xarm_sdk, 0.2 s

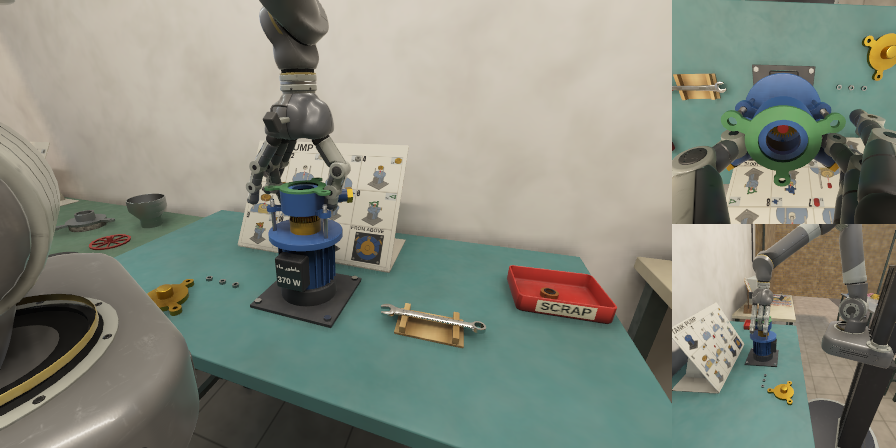R 473 161 207, 2 1 -100, -35 94 1, 75, tips 0 -52 176, 30 94 176, 0 46 178, -30 102 174. Camera 104 -285 371, 66 66 -36, 70 -71 -2
arm.set_servo_cartesian([473.2, 161.0, 206.9, 179.6, 1.2, -159.3])
arm.set_gripper_position(416)
arm.move_thumb(0.0, -51.6, 175.8)
arm.move_index(30.3, 94.1, 175.8)
arm.move_middle(0.0, 46.2, 178.0)
arm.move_ring(-30.3, 102.5, 173.7)

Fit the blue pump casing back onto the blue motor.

arm.set_servo_cartesian([472.1, 160.3, 199.8, 179.6, 1.2, -159.3])
arm.set_gripper_position(334)
arm.move_thumb(0.0, -29.6, 172.7)
arm.move_index(30.3, 94.2, 175.8)
arm.move_middle(0.0, 12.6, 169.9)
arm.move_ring(-30.3, 107.6, 170.0)
